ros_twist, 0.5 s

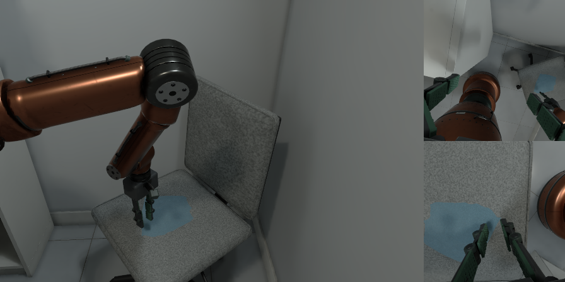R 314 -511 544, 0 0 -100, -75 66 0, 30. L 508 -44 1082, 0 0 -100, 0 -100 0, 138. Camera -421 -634 1327, 83 -10 -54, -9 -99 5

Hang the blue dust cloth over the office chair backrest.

right_twist: {linear: {x: -0.001, y: -0.008, z: -0.089}, angular: {x: 0.00, y: 0.00, z: 0.00}}
right_gripper: {position: 0.030}
left_twist: {linear: {x: 0.000, y: 0.000, z: 0.000}, angular: {x: 0.00, y: 0.00, z: 0.00}}
left_gripper: {position: 0.138}
